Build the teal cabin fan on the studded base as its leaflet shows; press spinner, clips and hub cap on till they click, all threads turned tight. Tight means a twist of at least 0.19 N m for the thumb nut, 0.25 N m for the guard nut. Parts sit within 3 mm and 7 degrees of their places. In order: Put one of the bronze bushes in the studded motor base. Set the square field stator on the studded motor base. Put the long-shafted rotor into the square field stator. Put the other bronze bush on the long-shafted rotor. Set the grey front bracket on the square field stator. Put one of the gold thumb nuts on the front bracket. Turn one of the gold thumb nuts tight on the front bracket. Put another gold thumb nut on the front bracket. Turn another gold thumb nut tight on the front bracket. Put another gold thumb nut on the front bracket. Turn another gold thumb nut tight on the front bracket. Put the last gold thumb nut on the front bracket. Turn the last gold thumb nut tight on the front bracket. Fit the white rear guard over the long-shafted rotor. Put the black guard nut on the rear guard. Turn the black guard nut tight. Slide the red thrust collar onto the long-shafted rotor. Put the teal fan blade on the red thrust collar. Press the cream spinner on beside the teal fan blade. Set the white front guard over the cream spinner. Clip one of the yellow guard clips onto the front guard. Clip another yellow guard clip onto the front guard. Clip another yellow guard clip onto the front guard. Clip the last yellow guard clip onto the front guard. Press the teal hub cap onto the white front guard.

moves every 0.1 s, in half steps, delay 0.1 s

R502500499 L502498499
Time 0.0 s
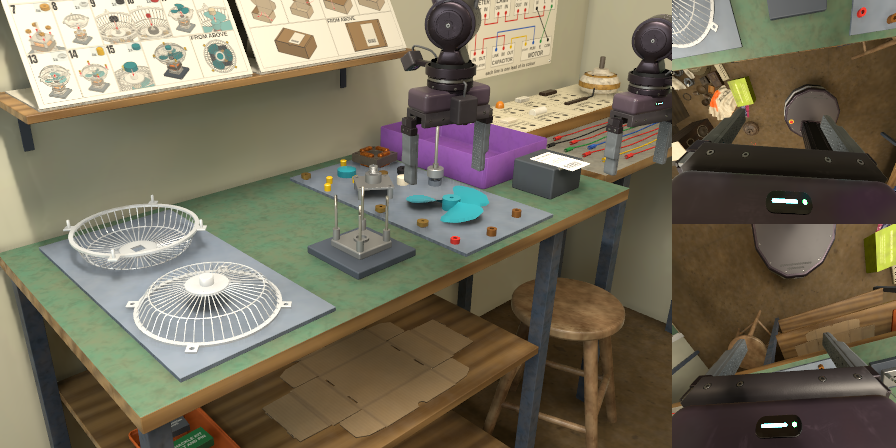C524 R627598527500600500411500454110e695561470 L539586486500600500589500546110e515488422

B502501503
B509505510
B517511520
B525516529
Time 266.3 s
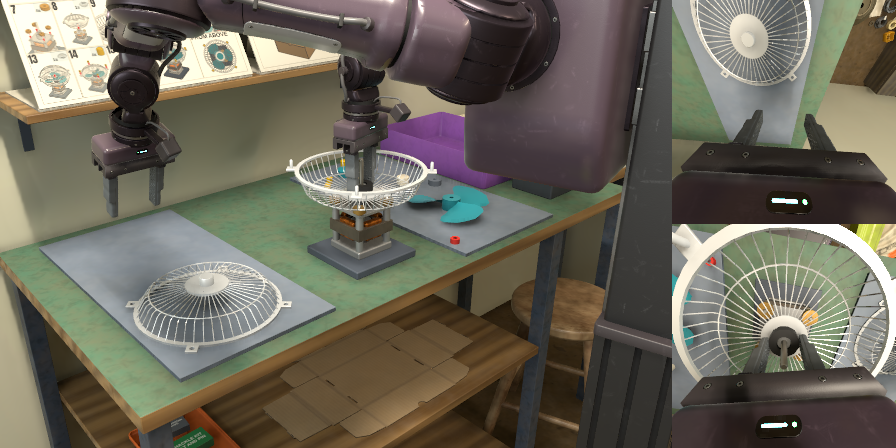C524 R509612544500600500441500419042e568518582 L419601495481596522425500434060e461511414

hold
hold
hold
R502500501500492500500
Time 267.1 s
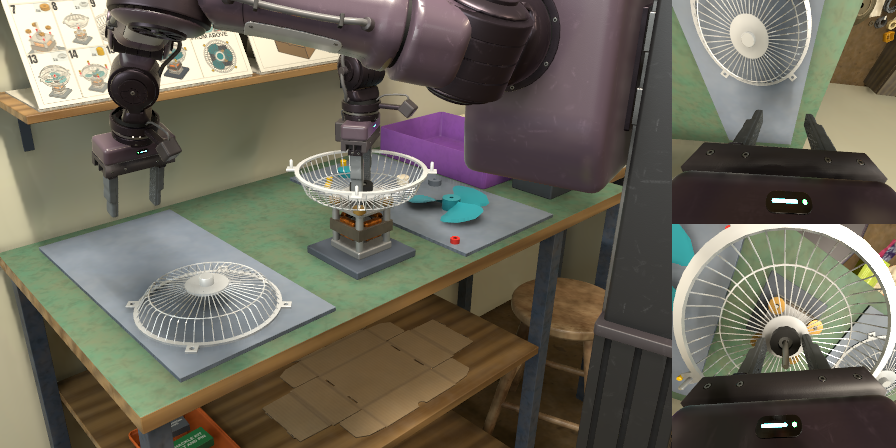C524 R509612544500600500483500401051e567516582 L419601495481596522425500434060e461511414

R502500499500392500500e492478491
R502500499499394502500
R502498501499394502500
R504498501500392500500e494478492
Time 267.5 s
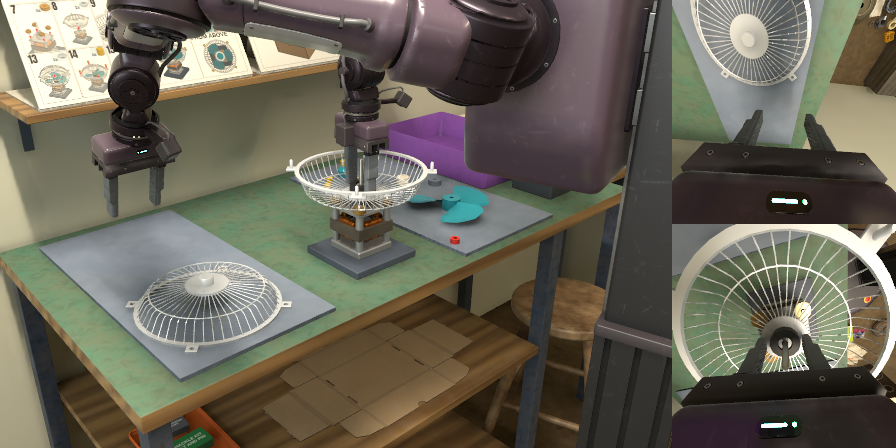C524 R509612544500600500561500421051e566511580 L419601495481596522425500434060e461511414

R502498499500392500500
R502498499500394500500
R502500499499394502500e491476487
R502500499499394502500
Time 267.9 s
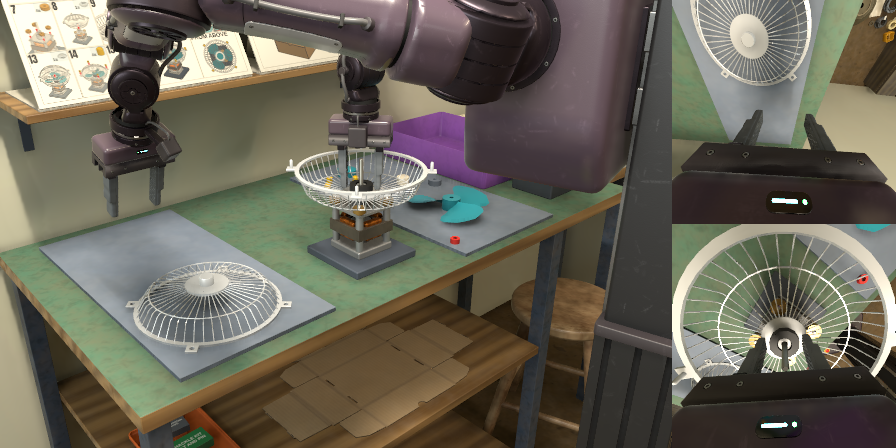C524 R509612544500600500600500492051e565507578 L419601495481596522425500434060e461511414

R502498501501394502500
R502498501499392502500e495496494
R504498501500392500500
R504498501500394500500e498500499
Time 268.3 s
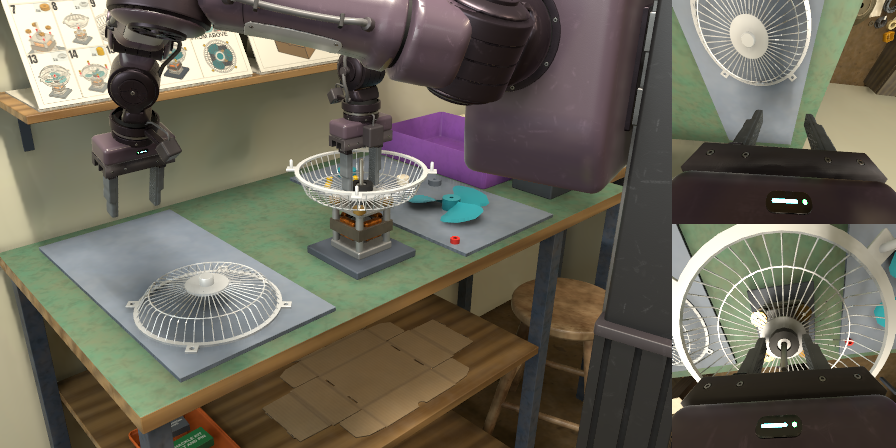C524 R509612544500600500573500568051e564502576 L419601495481596522425500434060e461511414

R502498499499394502500
R502500499499394502500e498506501
R502498501502392501500e496508501
R502500501500392500500
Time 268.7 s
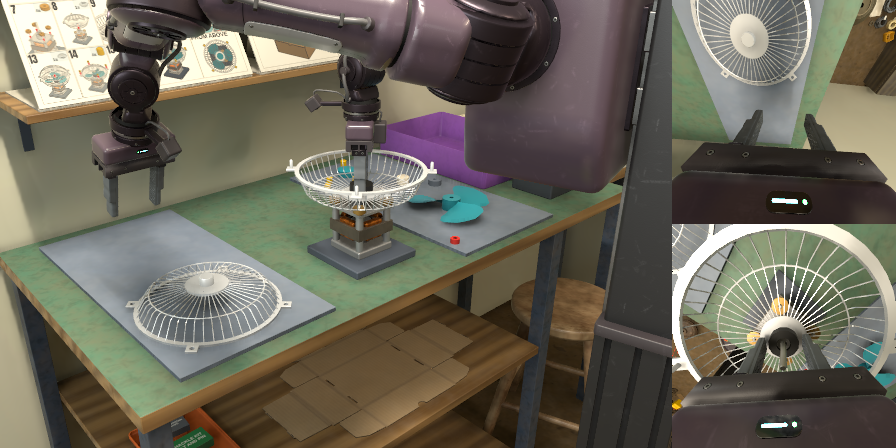C524 R509612544500600500500500600051e564502576 L419601495481596522425500434060e461511414

R502498501500394500500e496502499
R502498501499394502500
R504500499499394502500e499506502
R504498499500394500500
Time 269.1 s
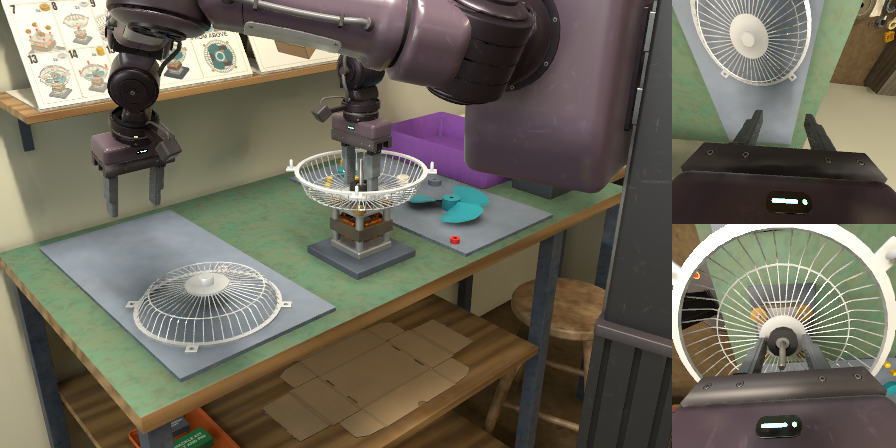C524 R509612544500600500426500567051e564502576 L419601495481596522425500434060e461511414

R502498501500392500500e496504499
R500498500500392500500
R504500501500394500500
R502498501499402502500
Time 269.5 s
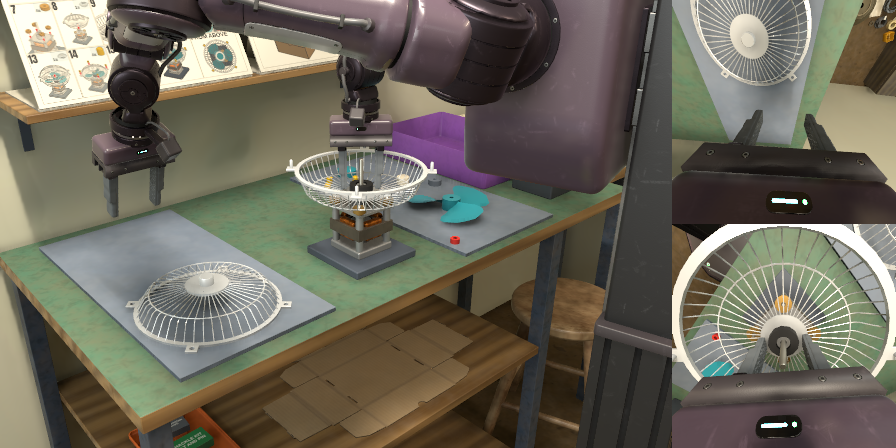C524 R509612544500600500400500491051e564501575 L419601495481596522425500434060e461511414

R502500499500438500500
hold
R502498499500498500500
R504498499500500500460
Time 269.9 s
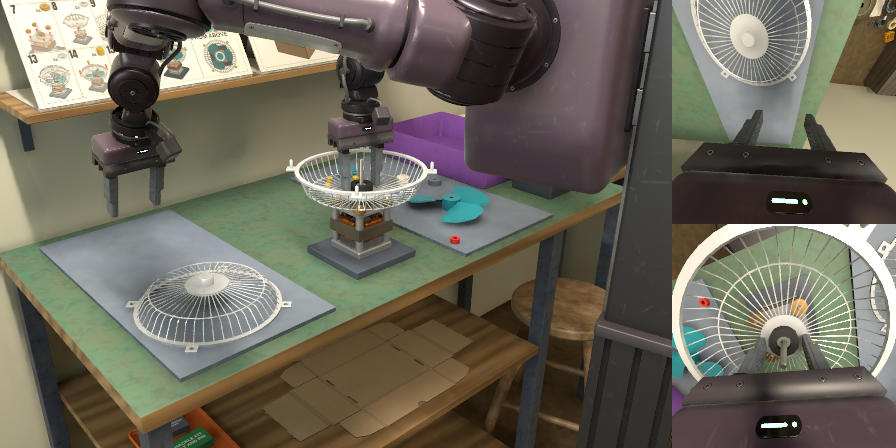C524 R509612544501600500411501455051e563499573 L419601495481596522425500434060e461511414

R504500501500500500460
R502500501499500502460
R502498499499502502460
R502498499500500500490
R502498499500500500490
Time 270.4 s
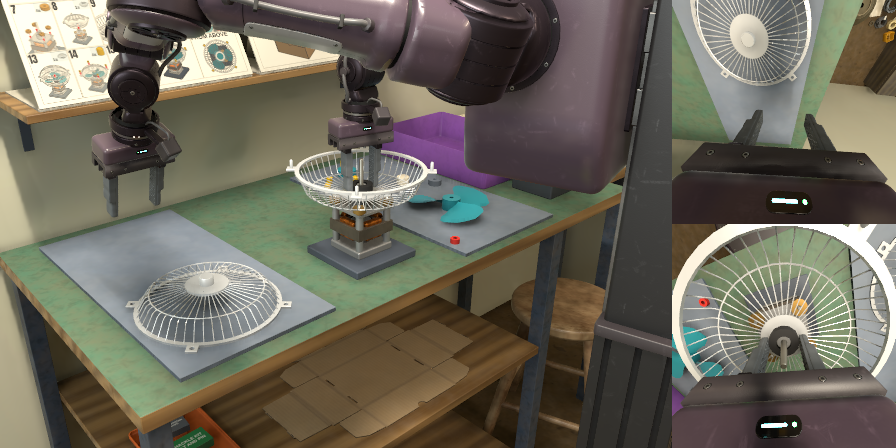C524 R509612544500600500411500455043e563499574 L419601495481596522425500434060e461511414

R502498499500508500490
R502498499500546500500
R502498499500588500500
R502498499500604500500
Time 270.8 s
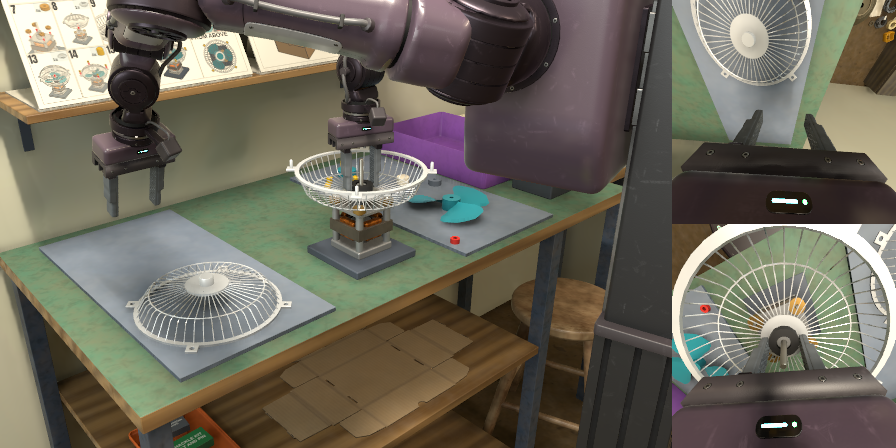C524 R509612544500600500405501469042e563500574 L419601495481596522425500434060e461511414

R502498499500608500500
R502498499500608500500
R500498500500608500500e502522509
R500498500500608500500
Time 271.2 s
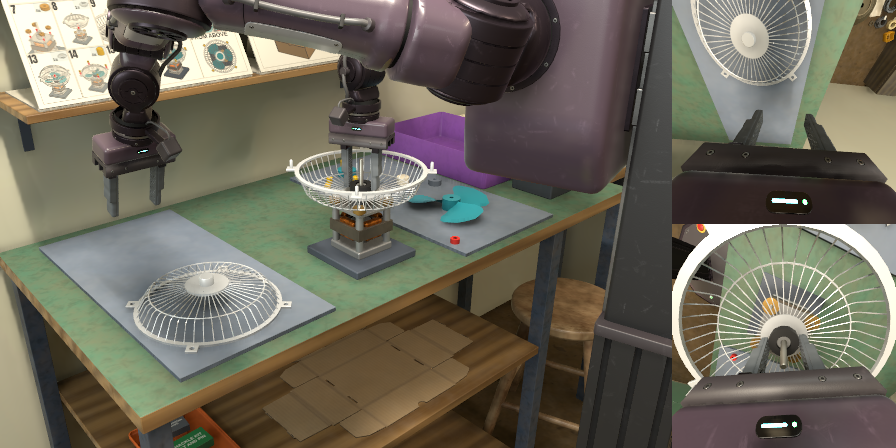C524 R510612544500600500413500549042e565506578 L419601495481596522425500434060e461511414

R500498500500608500500
R500498500500608500500
R498498501500608500500
R498498501500608500500e499516504
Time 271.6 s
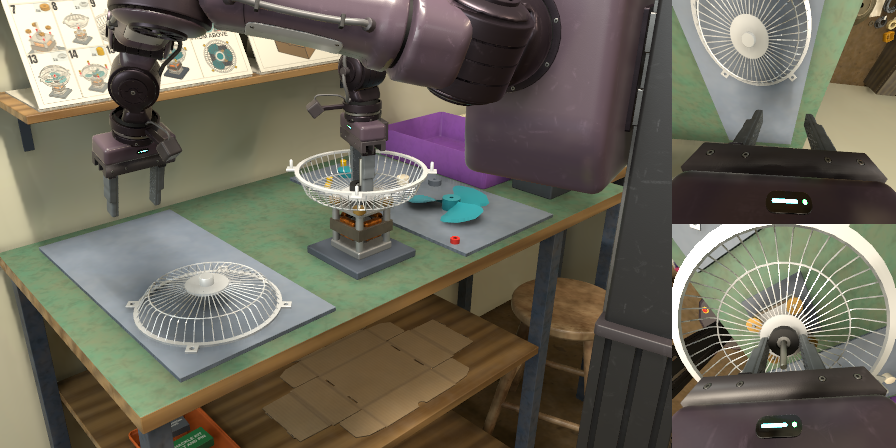C524 R510612544500600500477500597042e566511580 L419601495481596522425500434060e461511414

R498498501500608500500
R499498504499608502500
R499498504499608502500e503512503
R499498504500608500500e497494497
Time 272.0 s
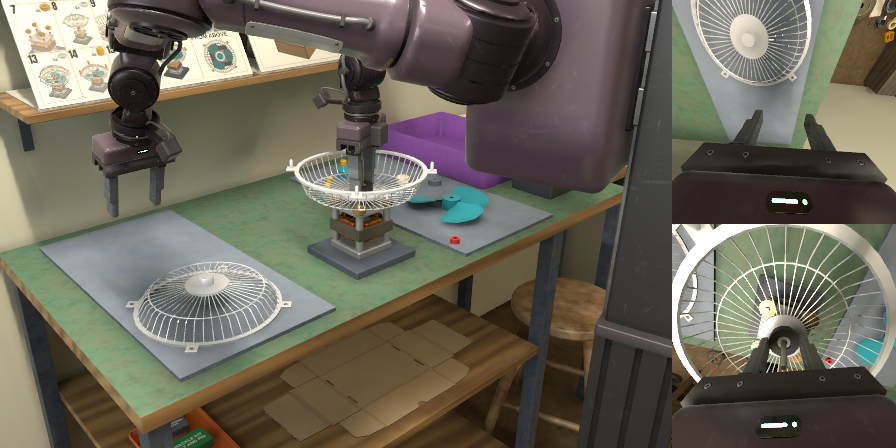C524 R510612544500600500557500582042e567516581 L419601495481596522425500434060e461511414

R499498504502608501500
R499498504502608501500e496502499
R500498506502608501500e495496496
R500498506502608501500
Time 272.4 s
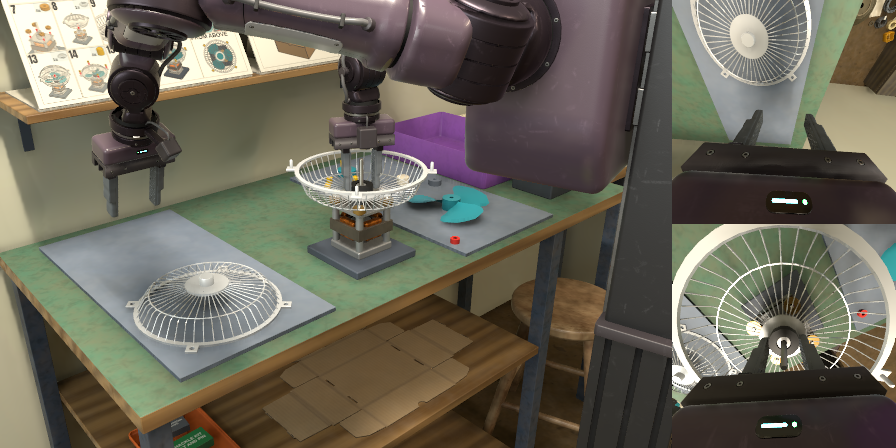C524 R509612543500600499599500514042e567516581 L419601495481596522425500434060e461511414

R502498507502608501500e497496497
R503498505501608498500e495492496
R503498505501608498500e496500499
R503498505501608498500e493496496
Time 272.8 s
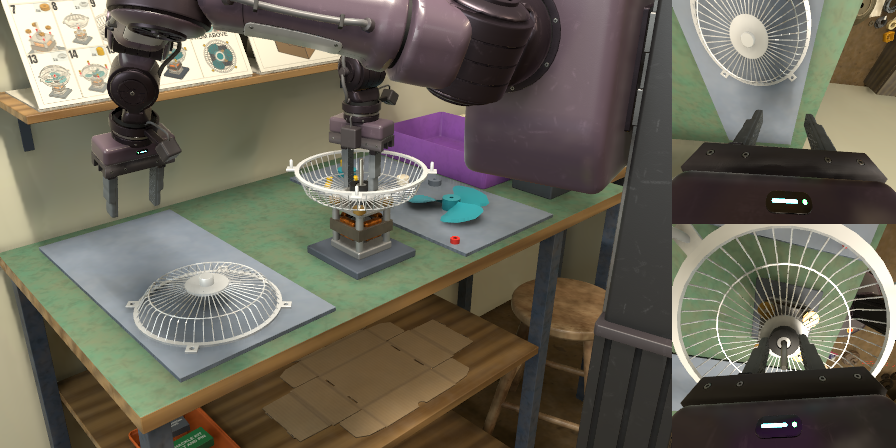C524 R509612543499600500577500436042e567515581 L419601495481596522425500434060e461511414

R503498505501608498500
R505498504501608498500e496506499
R505498504500608500500e497492497
R505498504498608499500
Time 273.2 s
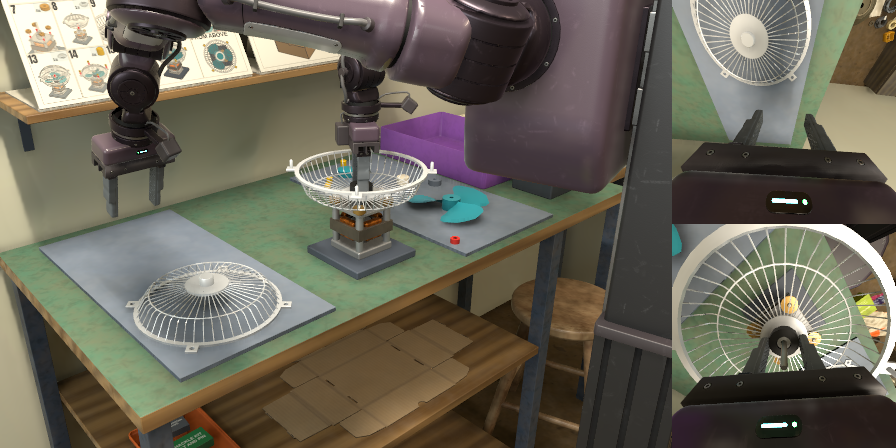C524 R509612544500600500504500400042e567516581 L419601495481596522425500434060e461511414

R506498502498600499500e501512502
R504498501500562500500
R504498501
hold
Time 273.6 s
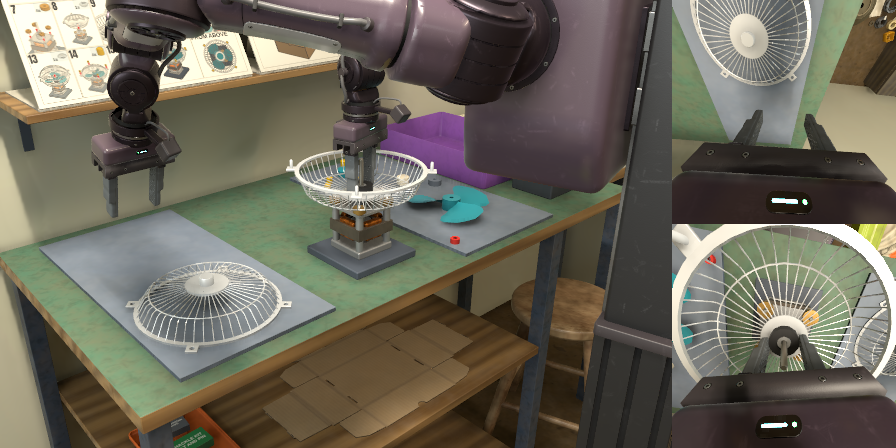C524 R509612544500600501440500420042e567517582 L419601495481596522425500434060e461511414

hold
R504498501498500499510
R504498501498500499509
R504498501500500500500
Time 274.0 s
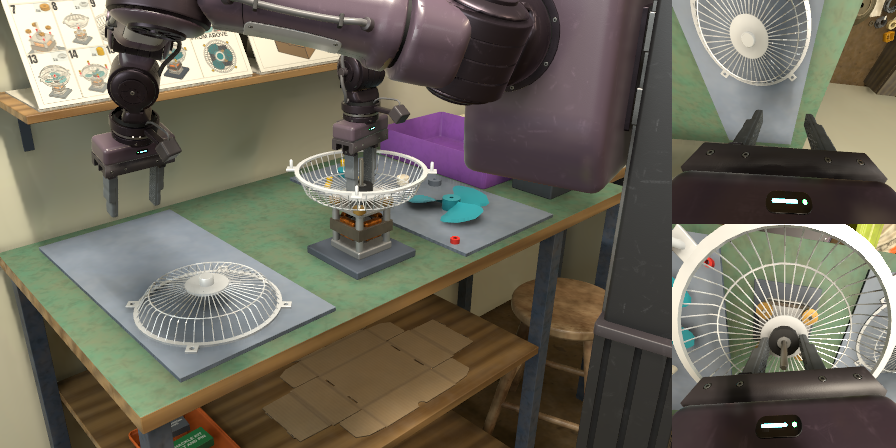C524 R509612544500600500439500421042e567517582 L419601495481596522425500434060e461511414

hold
hold
hold
R502498499500474500500
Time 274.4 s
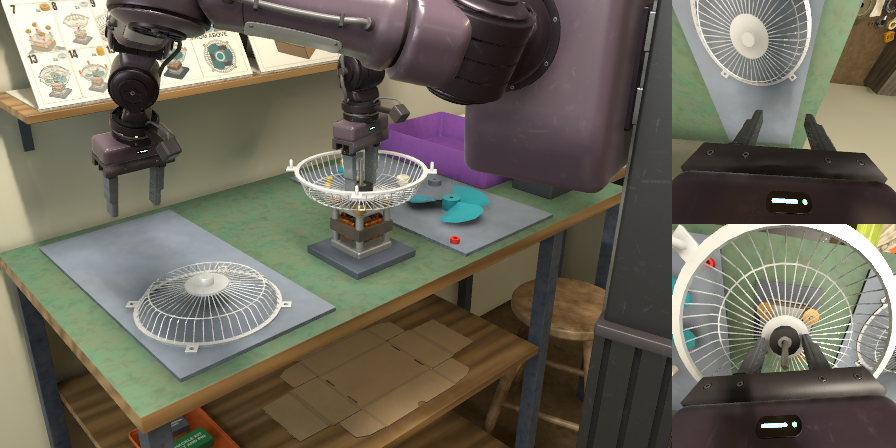C524 R509612544500600500439500421051e567517582 L419601495481596522425500434060e461511414

R502498499500430500500
R502500499500402500500e493482494
R502500501500394500500
R502498501500392500500
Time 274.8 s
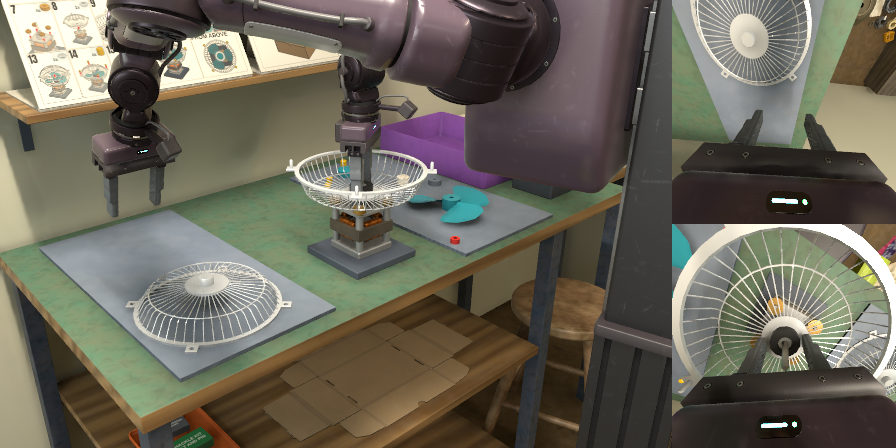C524 R509612544500600500480500402051e567515581 L419601495481596522425500434060e461511414

R502498499499392502500e496476493
R502498499499392502500
R502498501500392500500
R504498499500394500500e491480489
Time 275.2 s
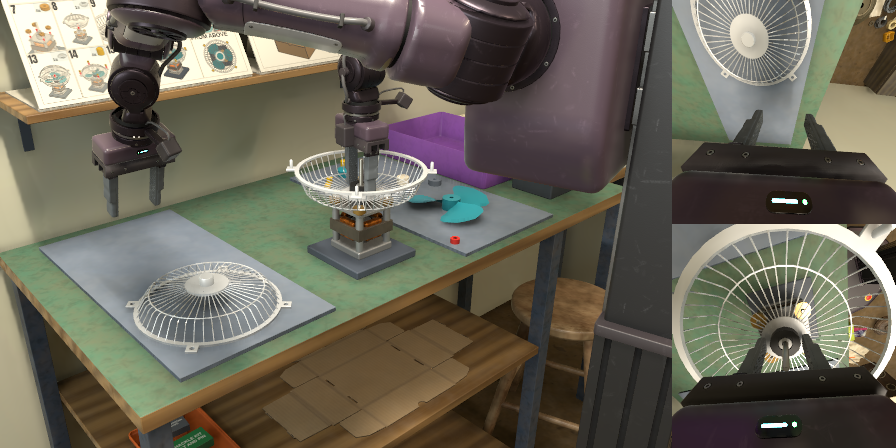C524 R509612544500600500560500420051e566510580 L419601495481596522425500434060e461511414

R502498499499394502500
R502498501499392502500
R504500501502392501500e488476484
R502498501502392501500
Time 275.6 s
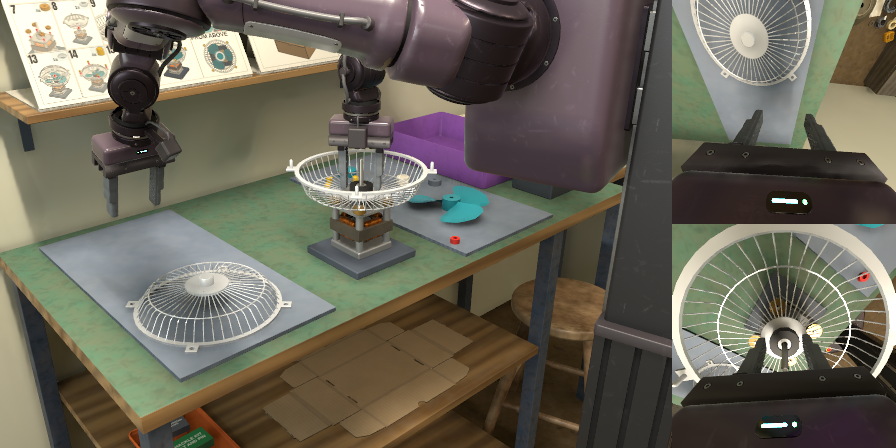C524 R509612544500600499599500490051e565505578 L419601495481596522425500434060e461511414

R502498499500392500500e495494494
R502498499499394502500
R502500501499394502500e499506502
R502498501500392500500
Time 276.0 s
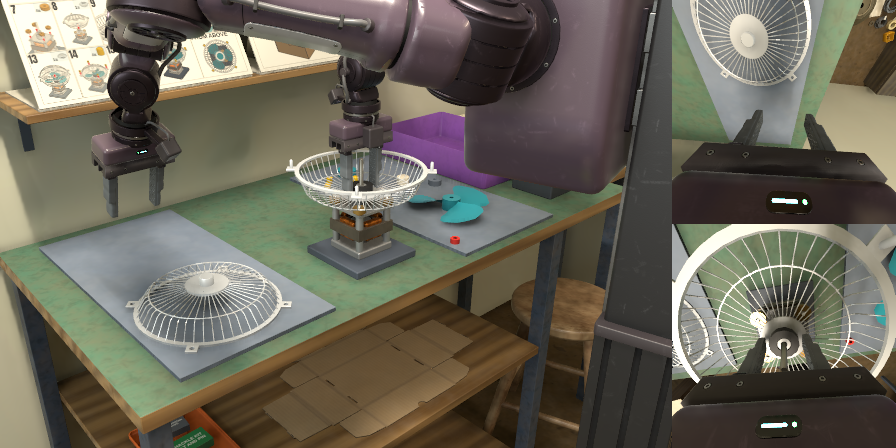C524 R509612544500600500575500567051e564502576 L419601495481596522425500434060e461511414

R504500501500392500500e498504501
R502498501500392500500
R502500499500392500500e498506501
R502498499499392502500
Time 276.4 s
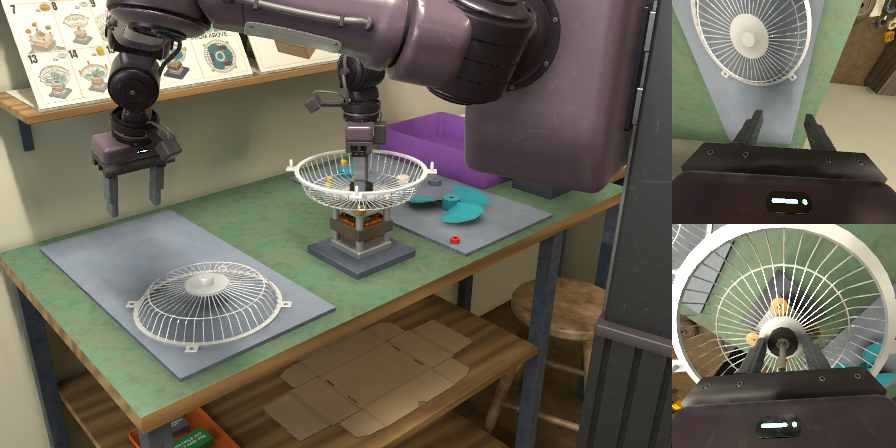C524 R509612544500600500500500600051e564502576 L419601495481596522425500434060e461511414

R504498501499394502500e499506502
R502498501500394500500
R502500499500392500500e494502498
R502500501499392502500e499506502
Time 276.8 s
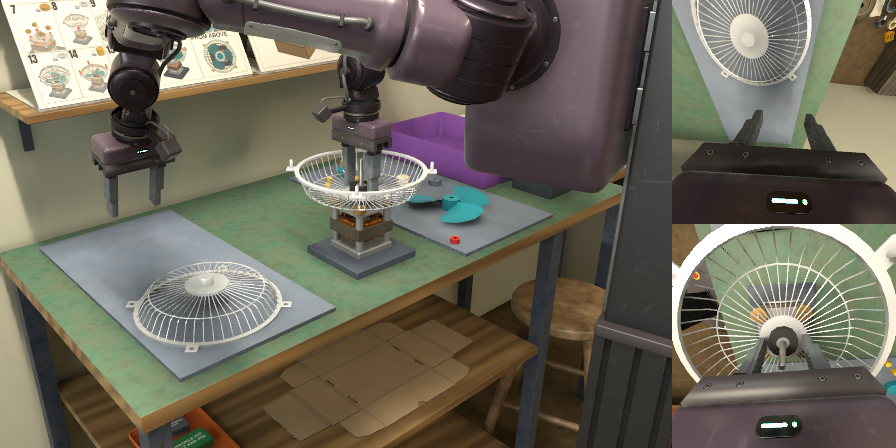C524 R509612544500600500426500568051e564502576 L419601495481596522425500434060e461511414

R504500501500392500500
R504498499500392500500
R502498499500392500500
R502498499500418500500
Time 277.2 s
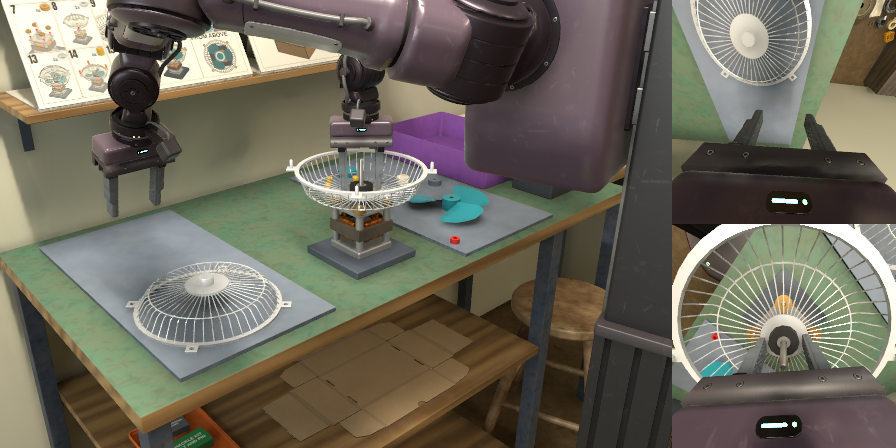C524 R509612544500600500400500491051e563500575 L419601495481596522425500434060e461511414

R502498501500462500500
hold
hold
R502498499499502502460
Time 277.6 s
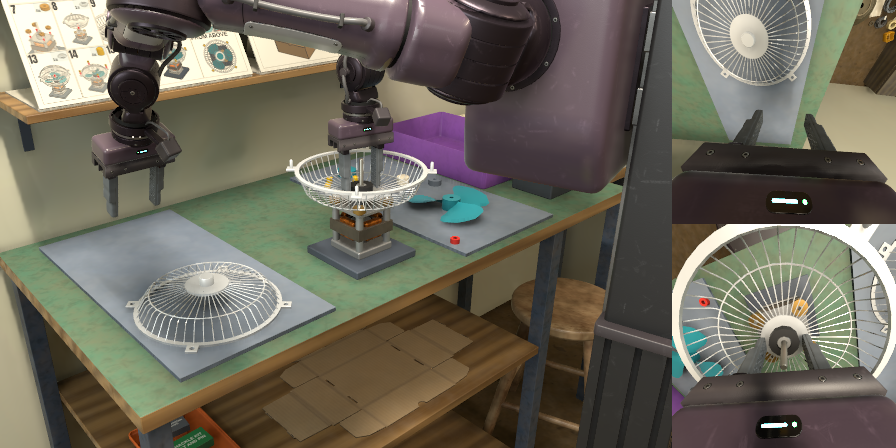C524 R509612544501600500411501454051e562498573 L419601495481596522425500434060e461511414

R502498499499500502460
R502498501500500500460
R502500501500500500460
R502500501500500500490
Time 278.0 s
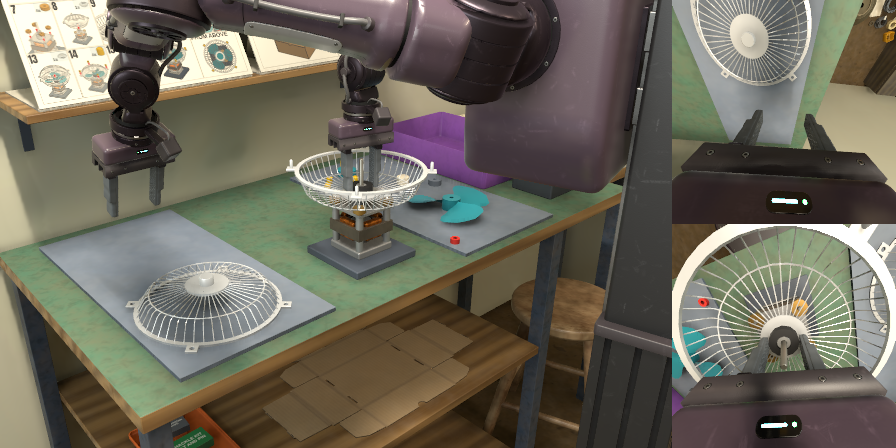C524 R509612544500600500411500455043e563498573 L419601495481596522425500434060e461511414

R502500501500500500490
R502500501500526500490
R502500501500570500500
R502500501500598500500
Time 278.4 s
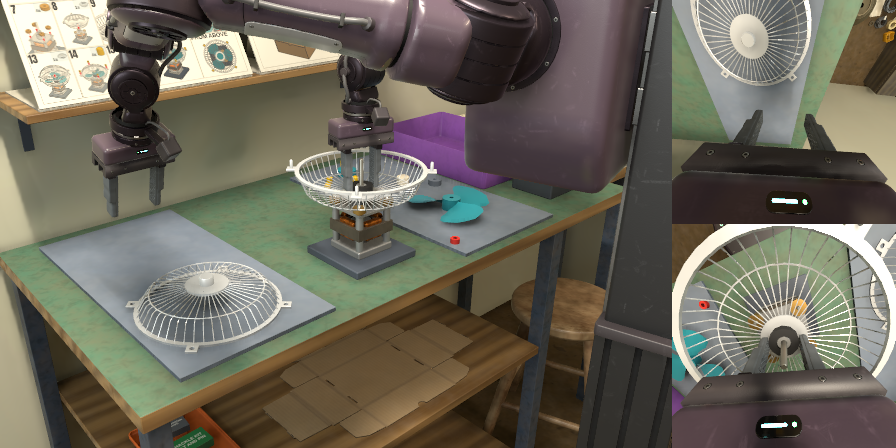C524 R509612544500600500408500462043e563498573 L419601495481596522425500434060e461511414

R502500501500606500500
R502500501500608500500e503524511
R502500501501608498500
R500500500501608498500
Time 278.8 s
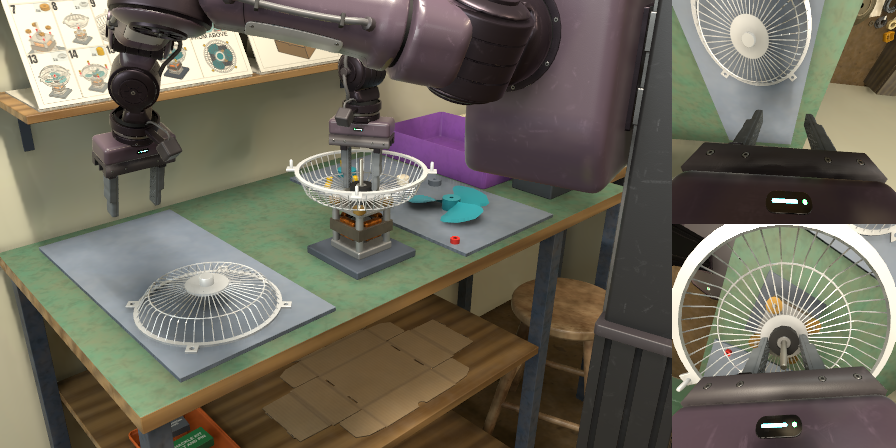C524 R510612544500600500408500539043e565504577 L419601495481596522425500434060e461511414

R500500500498608499500
R500500500498608499500e504524509
R499500502500608500500
R499500502500608500500
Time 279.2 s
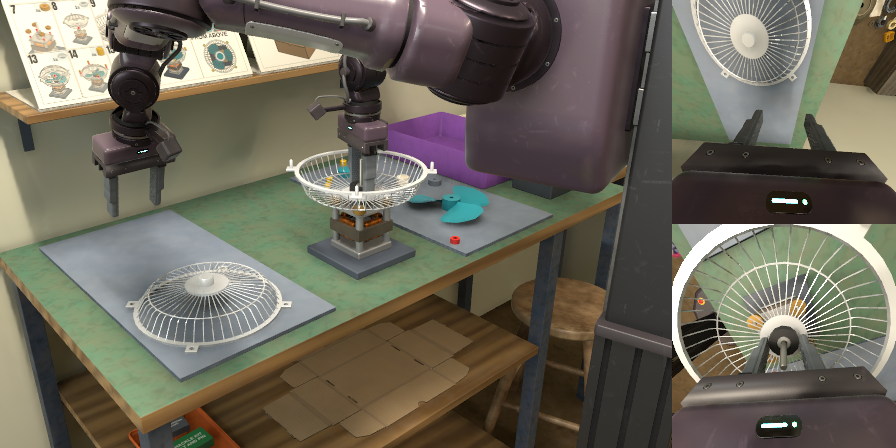C524 R510612544500600500467500594043e566509579 L419601495481596522425500434060e461511414

R499500502500608500500
R499500502500608500500e502522507
R499500504499608502500
R499500504499608502500e505518506
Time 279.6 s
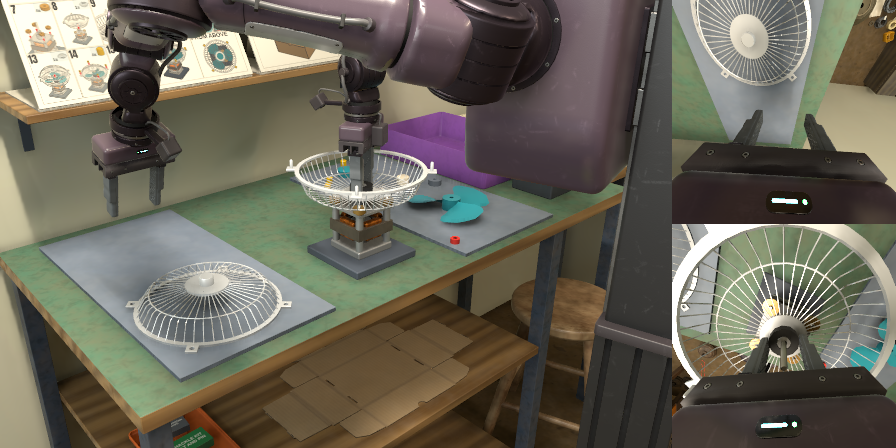C524 R510612544501600500547500588043e567514581 L419601495481596522425500434060e461511414

R499500504500608500500e498500499
R499500504500608500500e495496496
R501500504502608501500
R501500504502610501500e498500499
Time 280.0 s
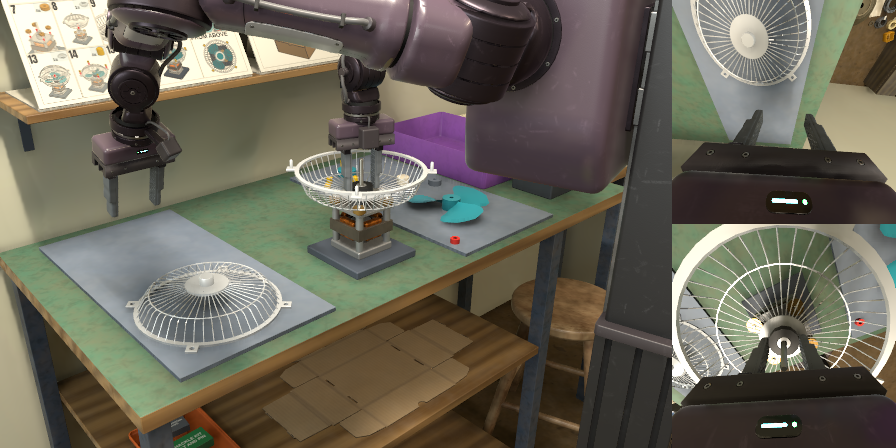C524 R510612543500600499597500525043e567516581 L419601495481596522425500434060e461511414

R501500504502610501500e495494496
R501500504502608501500e495496496
R503500505500608500500e497494497
R503500505501608498500
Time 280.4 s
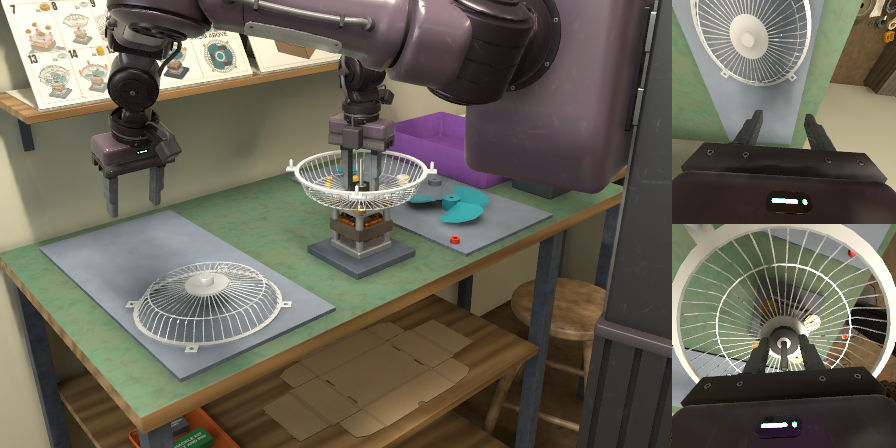C524 R509612544500600500583500444043e567516581 L419601495481596522425500434060e461511414

R503500505501606498500e496500499
R503500503500608500500e495496496
R503500503500608500500
R503500503500608500500
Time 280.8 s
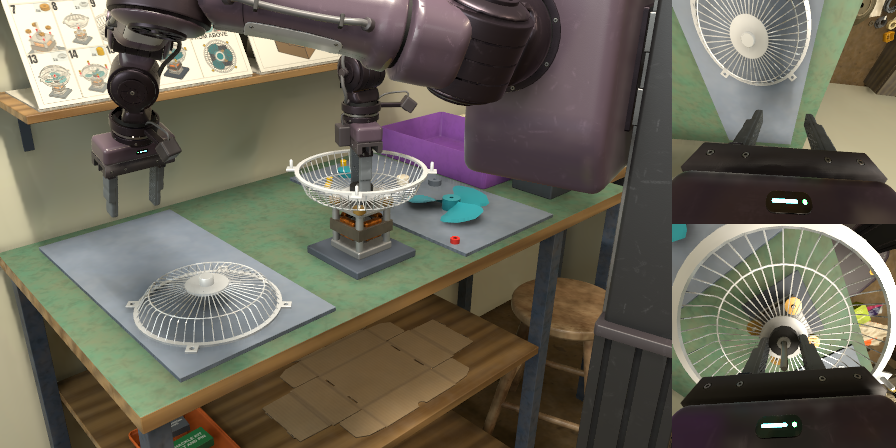C524 R509612544500600500515500401043e567515581 L419601495481596522425500434060e461511414

R503500503500608500500e503518505
R504500501500584500500
R504498501500538500500
hold
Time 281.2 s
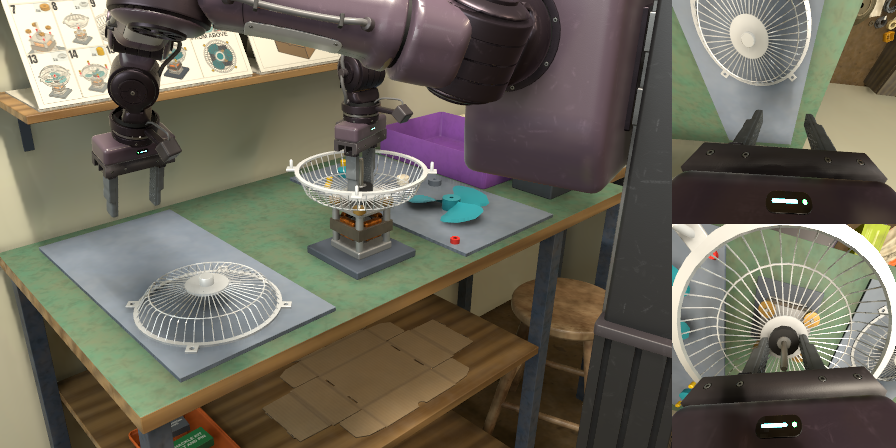C524 R509612544500600501443500418043e567519582 L419601495481596522425500434060e461511414

hold
R504498501500500500510
R504498501500500500508
hold
hold
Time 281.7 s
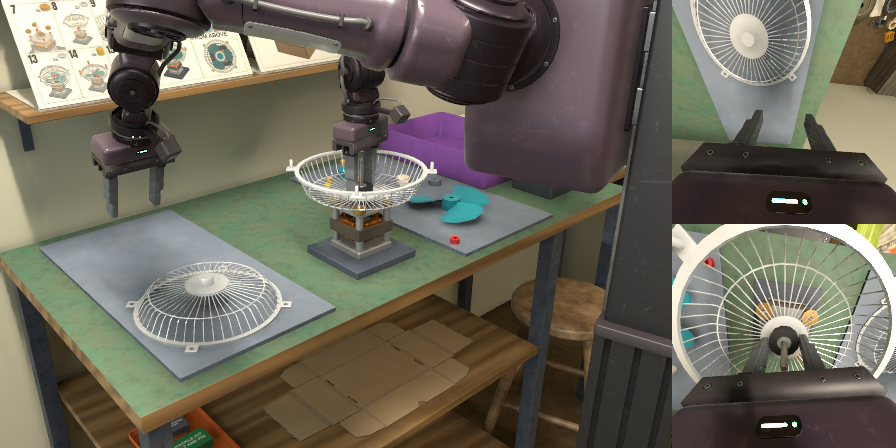C524 R509612544500600501440500420043e568519582 L419601495481596522425500434060e461511414

hold
hold
R502500499500494500500
R502500499500456500500
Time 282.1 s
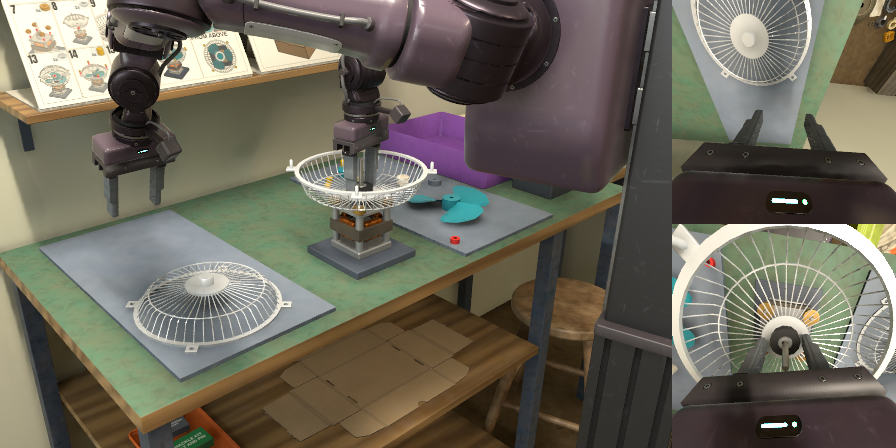C524 R509612544500600501440500420051e568519582 L419601495481596522425500434060e461511414

R502498501500416500500
R502498501500400500500e493480494
R502500499500398500500
R502498499500396500500
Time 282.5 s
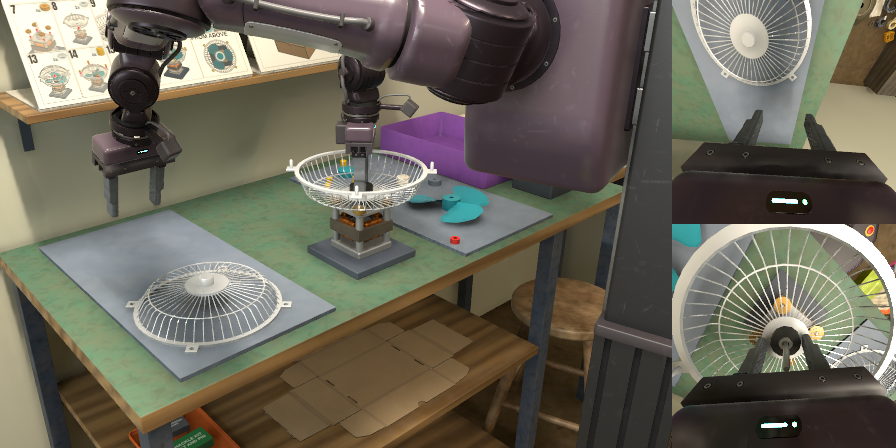C524 R509612544500600500499500400051e567517582 L419601495481596522425500434060e461511414

R502498501500396500500e492478491
R502500499500398500500
R502498499500398500500
R502498501499396502500e496478493
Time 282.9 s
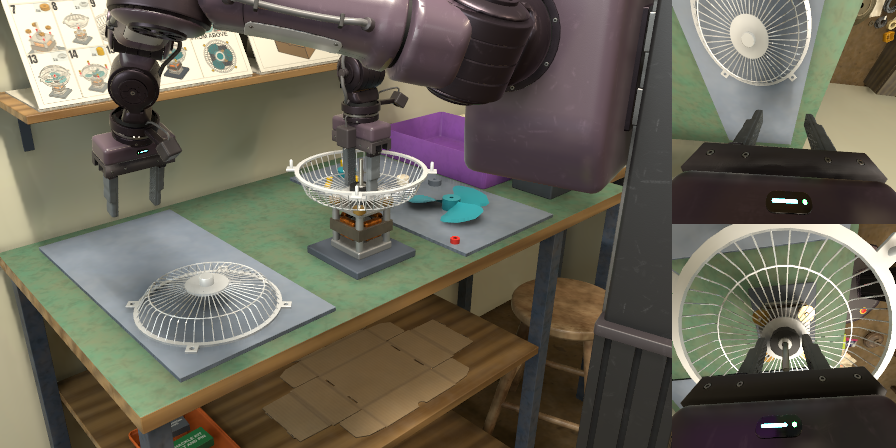C524 R509612544500600500571500429051e566512580 L419601495481596522425500434060e461511414

R502498501499396502500
R504498499500398500500
R504500499500398500500e491480489
R502498499499396502500
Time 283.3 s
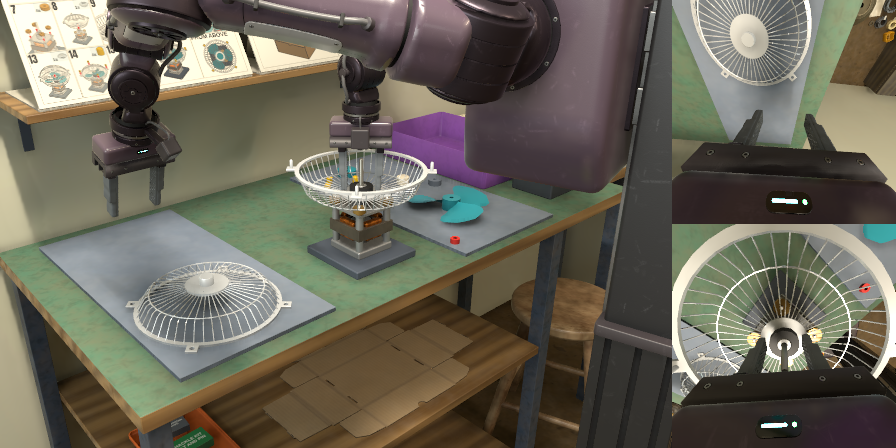C524 R509612544500600500600500501051e565508579 L419601495481596522425500434060e461511414

R502498501500404500500
R502500501500442500500
hold
hold
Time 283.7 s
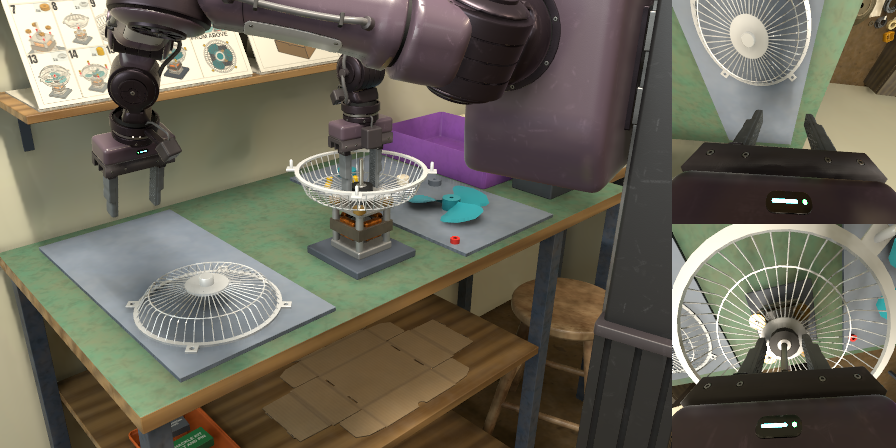C524 R509613544500600500584500555051e564504577 L419601495481596522425500434060e461511414

R504498501500500500460
R504498501500500500460
R502498501502500501460
R502498499502500501460
R504498499500500500490
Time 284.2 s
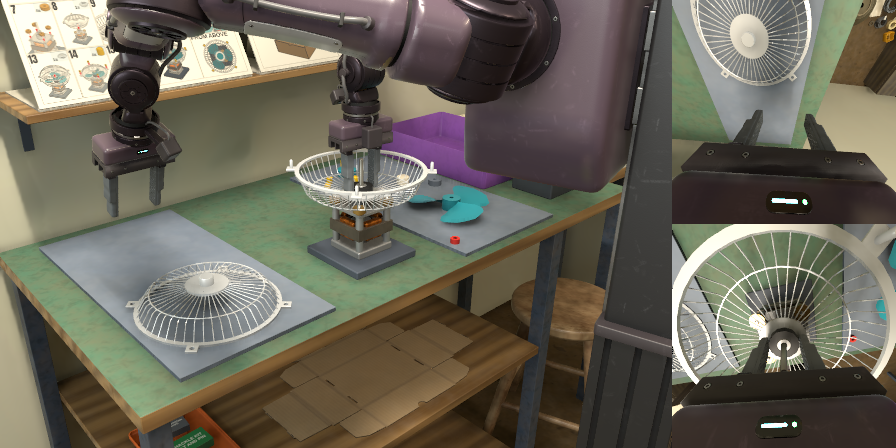C524 R509612544500600500584500555043e564504577 L419601495481596522425500434060e461511414

R504498499500500500490
R504498499500508500490
R504498499500546500500e499508502
R502498499500584500500
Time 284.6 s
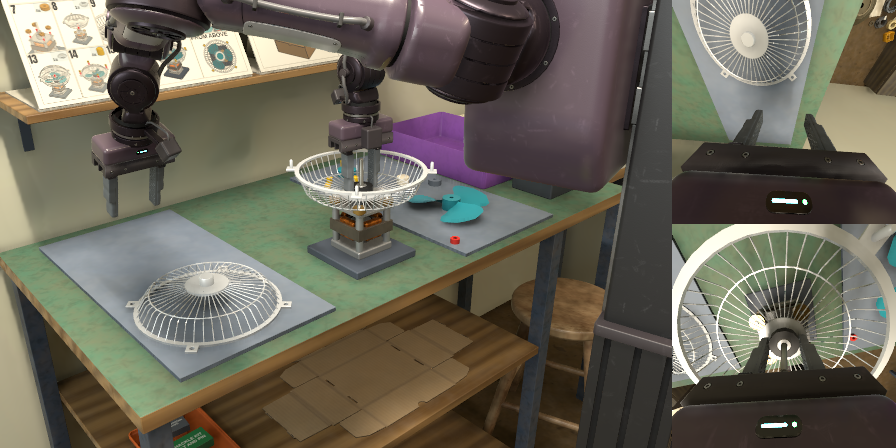C524 R509612544500600500588500548042e564504577 L419601495481596522425500434060e461511414

R502498499500600500500
R502498499500604500500e502522509
R502498499500604500500
R500498500500604500500
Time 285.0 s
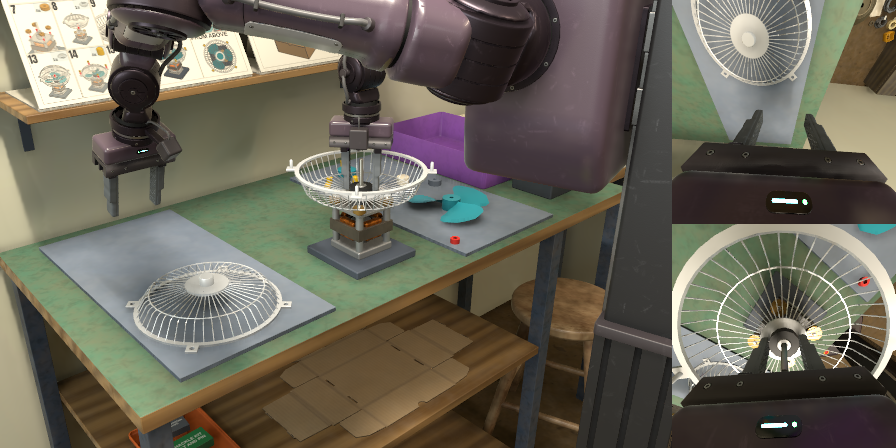C524 R510612544500600500597500474042e565508579 L419601495481596522425500434060e461511414

R500498500500604500500e500522506
R500498500499598502500
R500498500499560502500
R500498500500522500500
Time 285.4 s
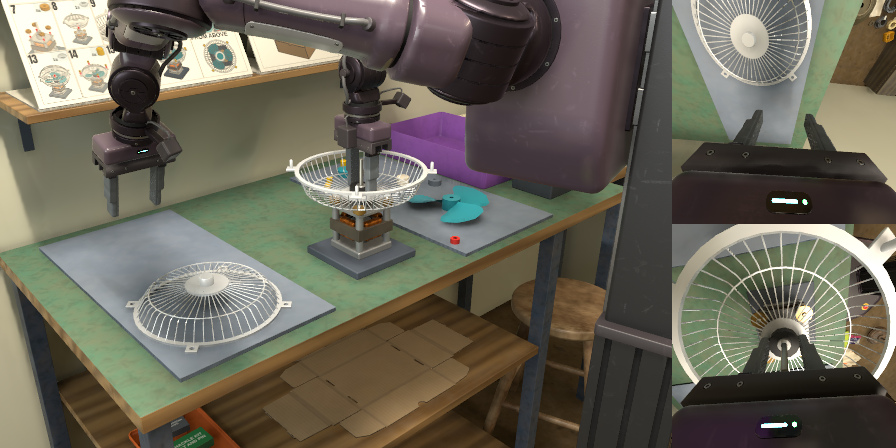C524 R510612544500600500555500417042e566513581 L419601495481596522425500434060e461511414

hold
hold
R498498501499504502510
hold
hold
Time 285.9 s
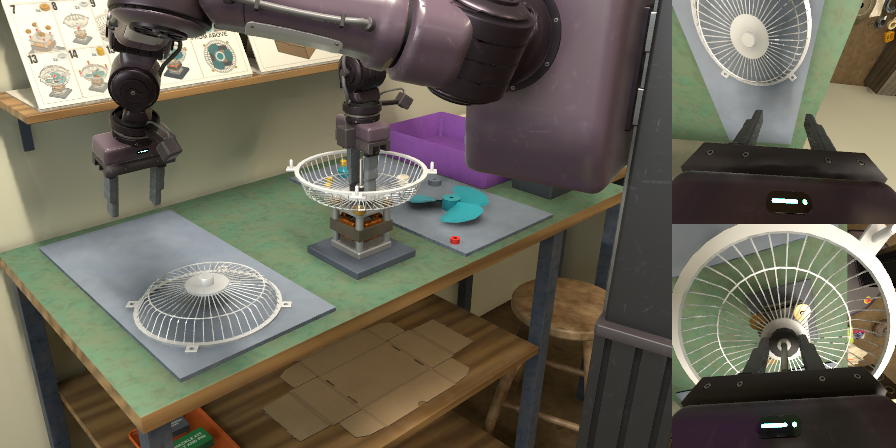C524 R510612544500600500552500415042e566513581 L419601495481596522425500434060e461511414

hold
hold
hold
hold
R504500499
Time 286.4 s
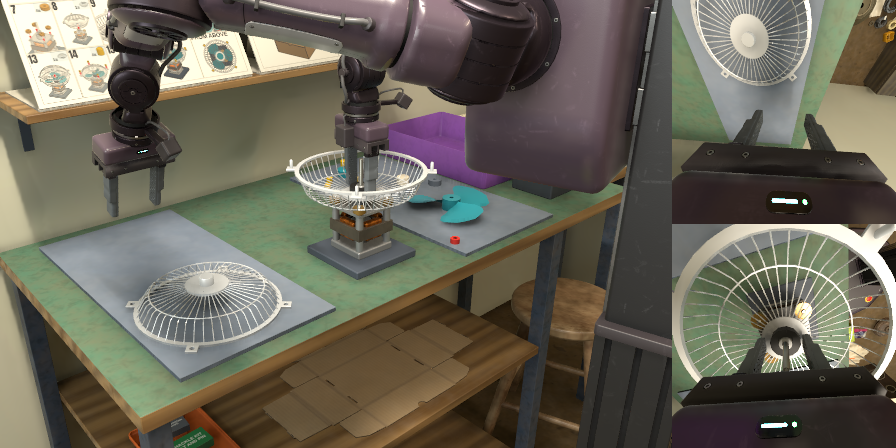C524 R509612544500600500552501414052e566513581 L419601495481596522425500434060e461511414

R505498497
R504486499
R504470499
R502444499e507468496
